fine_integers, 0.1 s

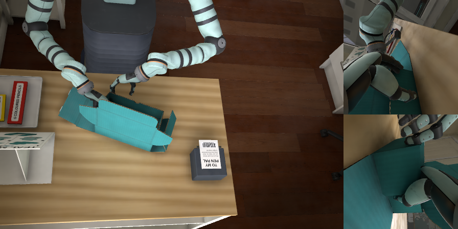R 537 -69 26, 62 5 -78, 28 92 28, 0, tips 10 35 103, 16 44 105, 2 45 106. L 444 10 57, 31 -13 -94, 2 99 -13, 55, tips 13 -5 105, 18 -73 106, 4 -72 105. Base. Camera 1066 -64 1221, -40 21 -89, 7 98 19
53668,-6859,2628,4769,24390,2322,0,1014,3489,10289,1641,4374,10491,191,4456,10622,44360,1045,5726,24,28232,-1934,5512,1297,-502,10463,1764,-7321,10556,383,-7227,10543,0,0,0

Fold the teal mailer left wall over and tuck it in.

53640,-6668,2365,4782,24417,2265,0,1741,5924,9070,1648,2620,9605,439,3179,9910,44583,981,5769,-38,28233,-1930,5749,1308,-482,10462,1762,-7338,10556,181,-7660,10540,1,-5,-2
